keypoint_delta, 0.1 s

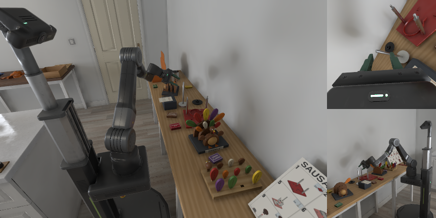R 84 506 1200, 83 55 10, -37 68 -63, 49. Base. Camera 744, -3 53 84, 100 5 0

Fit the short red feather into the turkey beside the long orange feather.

R524474454498516478486509479 B500500500
